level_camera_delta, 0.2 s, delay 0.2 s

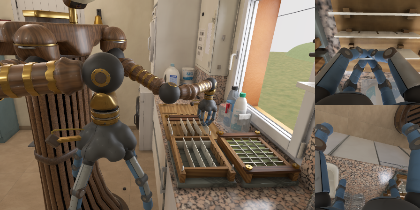R -104 374 411, 0 100 0, 45 0 89, 195, tips 0 -110 179, 109 0 179, 0 109 179, -109 0 179. L 356 613 1305, 0 100 0, -77 0 64, 6, tips 0 13 179, 13 1 178, -1 -13 179, -13 -1 179. Base. Camera 697, 1 35 94, 100 -4 0

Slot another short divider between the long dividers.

R499500499500500500500r500500500 L478429438501462500494t500494497i492499496m501509495r508501495 B500500500
